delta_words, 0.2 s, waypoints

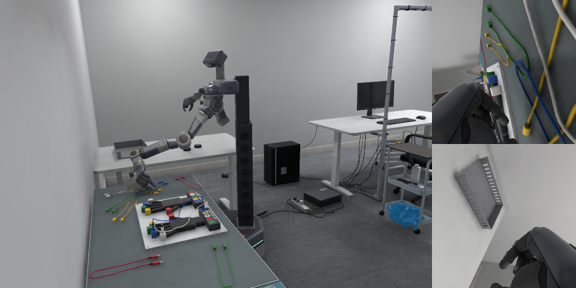R -257 377 2629, -19 76 62, -96 0 -29, 11, tips 15 28 124, 15 65 125, 6 44 74, -10 40 66, -21 39 59. L -382 649 1624, 79 56 -27, 32 0 95, 11, tips 15 -29 125, 15 -65 125, 7 -44 74, -10 -40 66, -21 -39 60. Base. Camera 1451, -1 25 97, 100 4 0

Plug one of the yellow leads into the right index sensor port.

R right 0 close 1t500500500i500500500m500500499r500500500l500500500 L right 5 down 10 near 2 tipnear 1 cw 1 tipleft 1 close 4t500499500i500502500m500500500r501500500l500500500 B500500500
